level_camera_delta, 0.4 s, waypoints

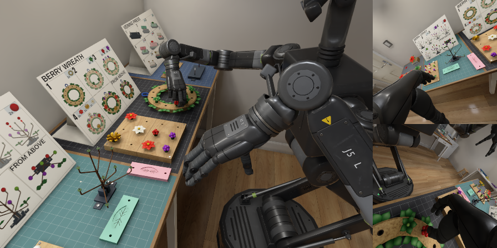R -22 568 911, -3 100 2, 33 3 -94, 34, tips 14 22 124, 24 71 126, 7 71 125, -10 40 66, -21 39 59. L 71 362 327, 0 100 0, 100 0 4, 96, tips 15 12 123, 21 -106 124, 4 -106 125, -13 -107 122, -28 -104 102. Base. Camera 633, 1 61 80, 100 -2 0

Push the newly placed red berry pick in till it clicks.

R500503501498499497499t502500502i500500500m500500500r500500500l500500500 L498500501 B500500500
